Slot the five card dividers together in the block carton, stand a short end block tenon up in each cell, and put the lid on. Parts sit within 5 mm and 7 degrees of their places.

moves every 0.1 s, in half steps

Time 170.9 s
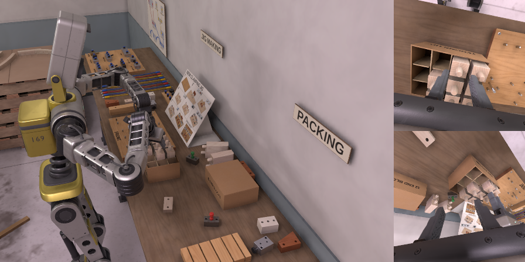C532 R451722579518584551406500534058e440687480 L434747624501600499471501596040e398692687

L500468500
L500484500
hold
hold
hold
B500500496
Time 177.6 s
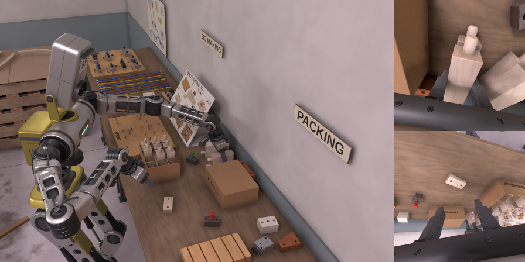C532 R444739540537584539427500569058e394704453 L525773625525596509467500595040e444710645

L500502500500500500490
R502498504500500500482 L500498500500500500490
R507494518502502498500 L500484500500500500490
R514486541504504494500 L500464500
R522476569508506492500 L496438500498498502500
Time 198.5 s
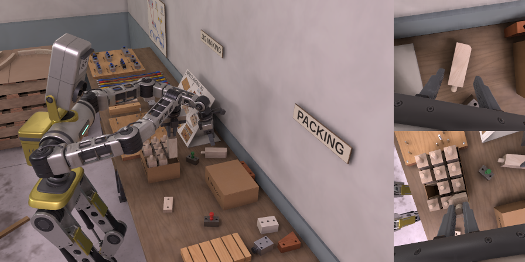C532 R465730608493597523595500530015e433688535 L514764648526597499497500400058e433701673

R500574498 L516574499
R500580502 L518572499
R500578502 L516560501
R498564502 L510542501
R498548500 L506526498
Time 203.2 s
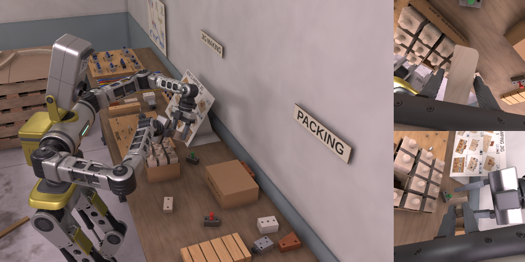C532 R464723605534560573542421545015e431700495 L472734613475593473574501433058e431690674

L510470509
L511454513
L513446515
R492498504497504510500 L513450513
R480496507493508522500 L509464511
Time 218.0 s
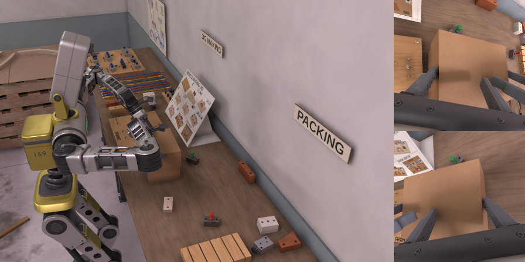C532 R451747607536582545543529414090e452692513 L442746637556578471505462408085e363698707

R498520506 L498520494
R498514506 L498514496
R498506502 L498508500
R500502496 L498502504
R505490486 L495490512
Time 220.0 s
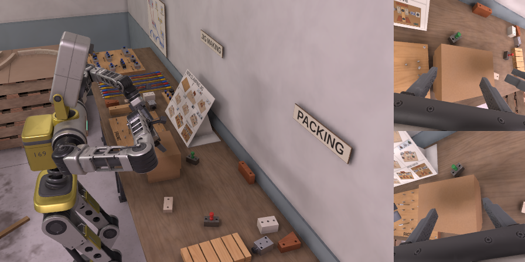C532 R453733600535581546544530415088e448684504 L439731644556577470504461408084e354696708

done
